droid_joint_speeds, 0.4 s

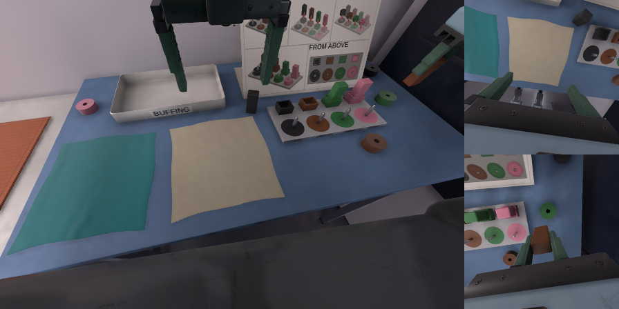R joints 129 68 -73 80 83 -105 0, 540 -537 143, 14 -6 -99, 17 -98 9, 32. L joints 152 8 -86 87 119 -98 83, 431 -29 225, 0 0 -100, 0 -100 0, 110. Torso joints 325. Base. Camera 209 -10 363, 54 -7 -84, -14 -99 0

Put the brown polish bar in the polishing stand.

[0.02, -0.31, -0.07, 0.43, 0.05, 0.04, 0.86, 1.00, 0.00, 0.00, 0.00, 0.00, 0.00, 0.00, 0.00, 0.00, 0.002, 0.000, 0.000, 0.000]
